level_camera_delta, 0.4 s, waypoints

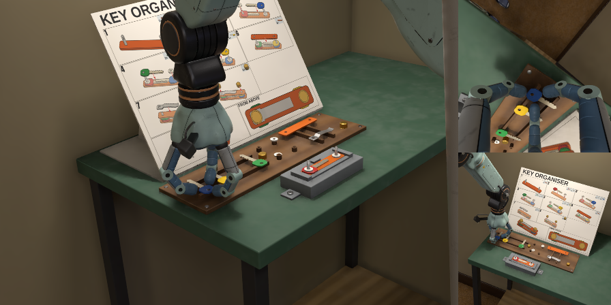R -64 480 885, -1 100 1, -76 -1 65, 29, tips 0 -23 133, 19 12 133, -20 12 133. Base. Camera 495, -3 43 90, 100 6 0

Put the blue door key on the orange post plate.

R500501500500500500485t500508500i493495500m507495500
